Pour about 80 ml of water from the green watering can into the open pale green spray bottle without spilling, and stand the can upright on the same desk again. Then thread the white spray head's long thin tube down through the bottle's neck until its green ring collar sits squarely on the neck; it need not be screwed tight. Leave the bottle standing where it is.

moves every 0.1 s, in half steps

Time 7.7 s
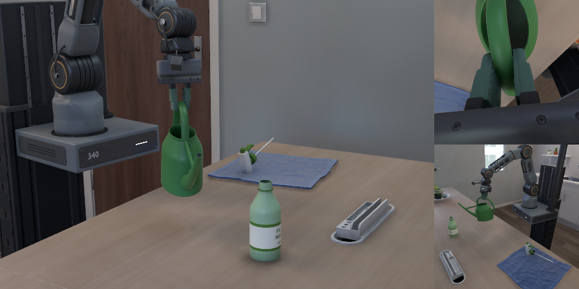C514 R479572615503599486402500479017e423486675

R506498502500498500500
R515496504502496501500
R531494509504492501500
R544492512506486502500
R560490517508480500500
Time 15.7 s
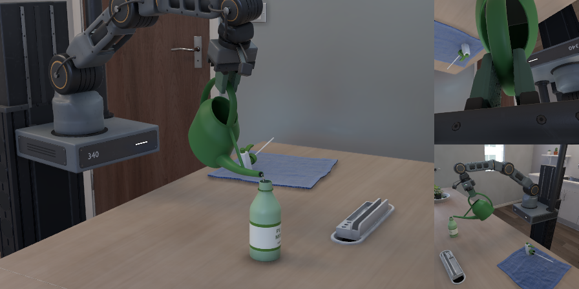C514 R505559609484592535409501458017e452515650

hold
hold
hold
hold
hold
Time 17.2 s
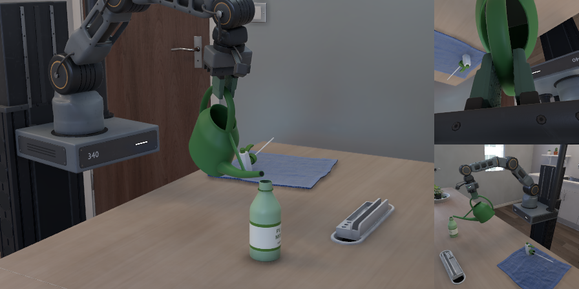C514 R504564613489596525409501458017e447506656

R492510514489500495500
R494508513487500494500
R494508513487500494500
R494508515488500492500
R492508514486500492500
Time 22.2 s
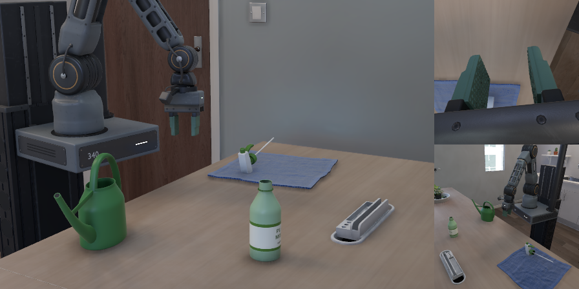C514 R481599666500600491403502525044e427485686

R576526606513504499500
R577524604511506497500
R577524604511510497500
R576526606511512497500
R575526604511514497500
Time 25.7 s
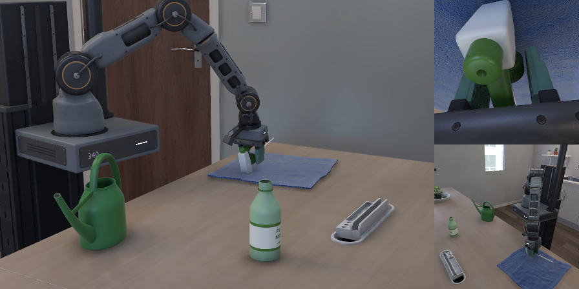C514 R529634728509599514416500554037e470521709

R498500499500500500493
hold
R501500498500500500493
hold
R500500500
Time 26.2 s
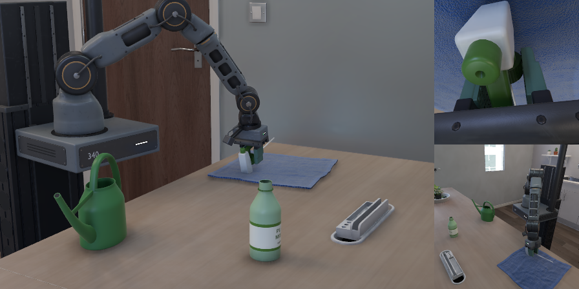C514 R529634727509599514416500554032e470521709

hold
R500500500500500500493
R500500500500500500504
hold
hold
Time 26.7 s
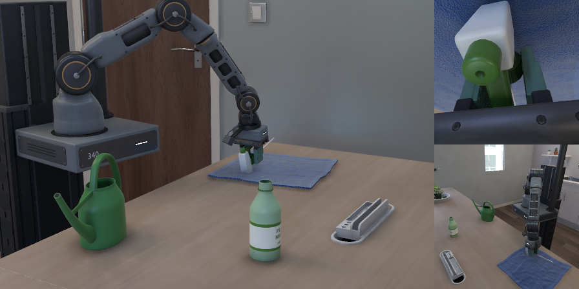C514 R529634728509599514416500554032e470521709

hold
hold
R500488500
R501472498
R500450494498498499500
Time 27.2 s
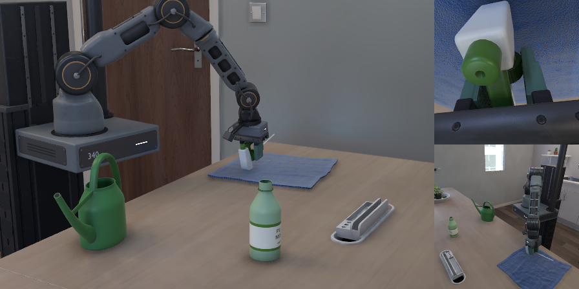C514 R528630727509599514416500554032e469519709

R499434483496498501500
R500430456489494501500
R501436428483490501500
R501448407477488500500
R501460392473486501500
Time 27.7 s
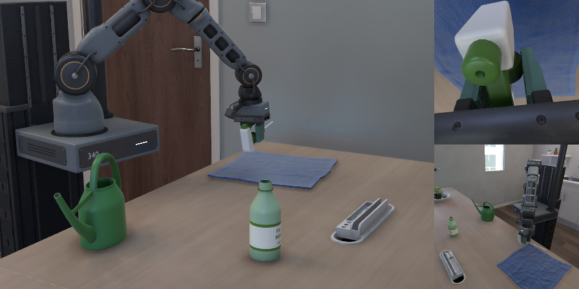C514 R528613710508600500412507546032e462508703

R499464384468484502500
R501460378466484503500
R500458373463486504500
R500458373463486506500
R501458371461488506500
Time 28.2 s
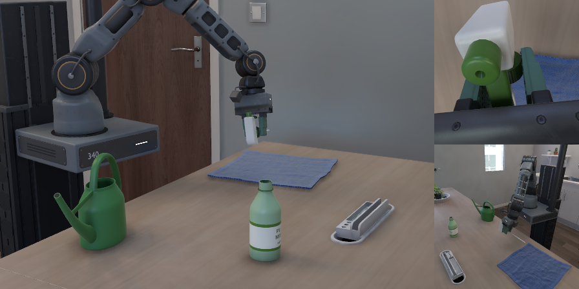C514 R527602676506595470406515529032e458503694

R501456371459488505500
R501456371459490507500
R501456371458490509500
R501454369458492509500
R501454371458494509500
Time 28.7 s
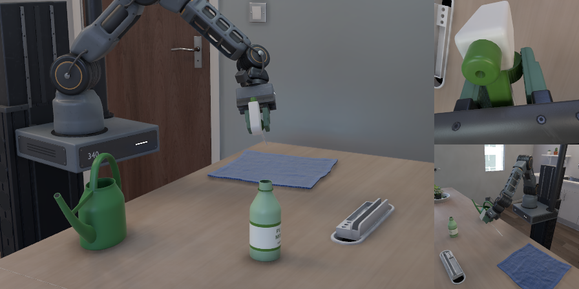C514 R526591644503580440403516516032e457502686

R500454373457494511500
R501454371456494510500
R500454373456496510500
R499454375455498512500
R499452375455498512500
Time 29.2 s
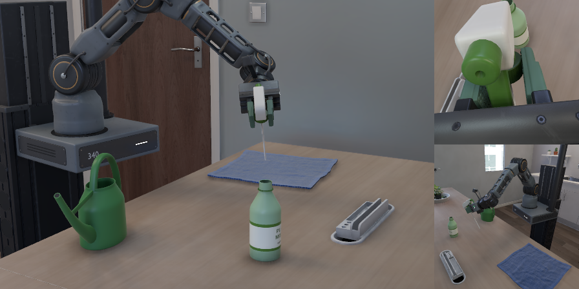C514 R525578610498550413401509507032e460507676

R500452373455500512500
R499452375454500510500
R501452378454500510500
R500454388456502509500
R499460400459504505500
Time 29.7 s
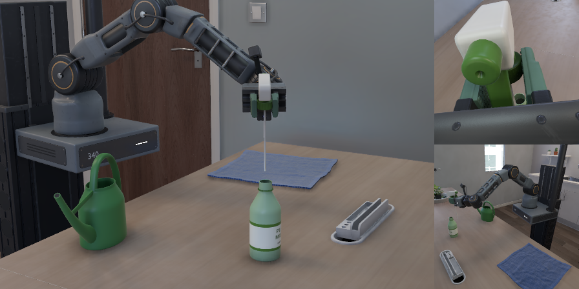C514 R524563573493506400400501507032e463519662

R500472427468502504500
R500484456481500503500
R499492481491500502500
hold
hold
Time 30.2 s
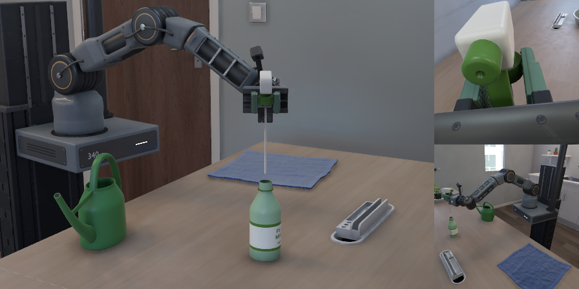C514 R524560565492494400400500508032e464526656

R500506500
R500512500
R501522498
R501532498
R500538500
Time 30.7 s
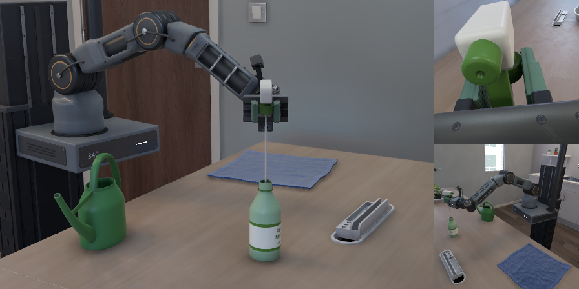C514 R524566565492494400400500508032e465529655

R500542500
R500544500
R500546500
R500548500
R500552500
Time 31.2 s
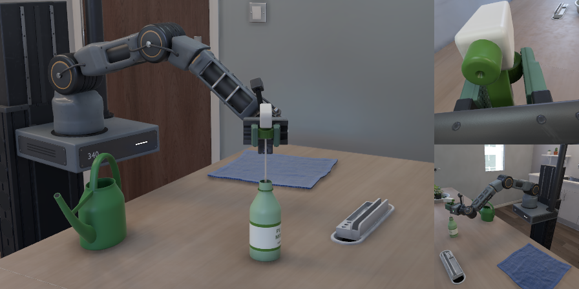C514 R524579565492494400400500508032e468536654

R500558500
R500560500
R499556502
R499546502
R500528500
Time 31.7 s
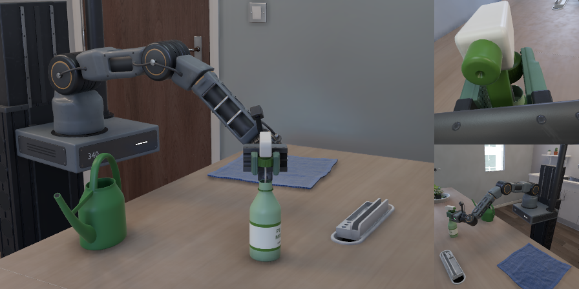C514 R524593565492494400400499508032e470547653

R500514500
R498506499
hold
hold
hold
